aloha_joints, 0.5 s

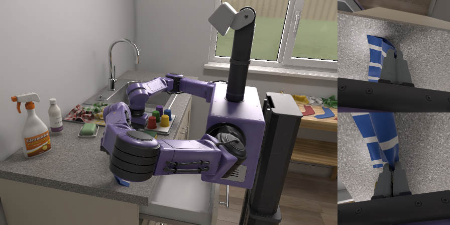R joints 88 32 98 112 46 118 -50, 435 -52 973, 8 0 -100, 100 -1 8, 8. L joints 119 49 65 121 -52 -92 4, 435 155 973, 8 0 -100, 100 -2 8, 4. Torso joints 732. Base. Camera 102 903 1555, 18 -90 -41, -98 -21 4
[2.077, 0.853, 1.137, 2.112, -0.910, -1.598, 0.065, 0.04, 1.527, 0.554, 1.709, 1.955, 0.797, 2.066, -0.866, 0.08, 0.732, 0.000, 0.000, 0.000]

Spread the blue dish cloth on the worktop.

[2.186, 0.907, 1.152, 2.236, -0.916, -1.623, 0.153, 0.00, 1.598, 0.575, 1.736, 2.076, 0.778, 2.111, -0.794, 0.06, 0.732, 0.000, 0.000, 0.000]
